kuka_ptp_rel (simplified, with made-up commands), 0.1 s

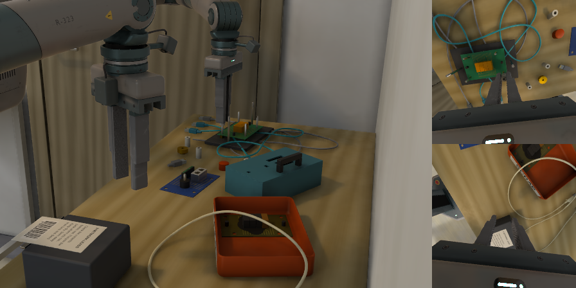R joints 92 40 -82 111 95 -99 8, 561 -186 142, -1 0 -100, 89 -46 -1, 42. L joints 107 67 -113 117 93 -80 43, 507 393 68, 0 0 -100, -11 -99 0, 13. Torso joints 681. Base. Camera 944 -843 466, -32 88 -34, 94 35 2

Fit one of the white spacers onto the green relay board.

L: PTP_REL {A1 -0.77, A2 -0.05, A3 -0.12, A4 -0.06, A5 -0.63, A6 0.62, A7 0.10}
L: GRIP(8.7)
